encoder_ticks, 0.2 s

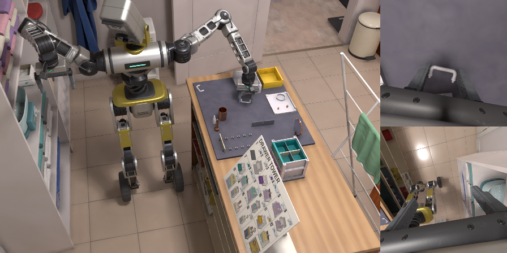R joints 2 136 25 94 -40 105 -159, 322 -336 457, 0 0 -100, 0 -100 0, 110. L joints 76 130 -110 112 91 -53 -39, 121 552 27, 10 -3 -99, -31 -95 0, 54. Torso joints 460. Base. Camera 1649 -65 1547, -67 14 -73, 21 98 -1
2066,3600,2327,3113,1596,3247,237,110,2910,3527,792,3324,3087,1448,1604,54,460,0,0,2048

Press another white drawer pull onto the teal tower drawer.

2066,3600,2327,3113,1596,3246,237,110,2891,3552,860,3346,3114,1400,1591,44,460,0,0,2048
